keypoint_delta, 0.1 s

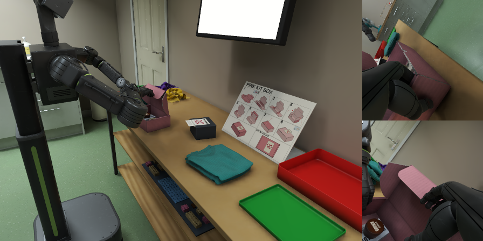R -200 458 1354, 16 85 50, 40 -52 75, 60, tips 13 3 105, 18 76 106, 4 76 106, -11 77 102, -23 78 91. L -287 586 1466, 24 97 7, -44 5 90, 4, tips 13 -29 103, 18 -46 106, 4 -45 105, -11 -43 102, -24 -42 92. Base. Camera 1379, 0 40 92, 100 0 0

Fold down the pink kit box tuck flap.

R515474489484509456485526481t500496500i500503500m500503500r499506500l500502499 L501500501496501504500501496t500500500i500498500m500498500r500499500l500499500 B500500500
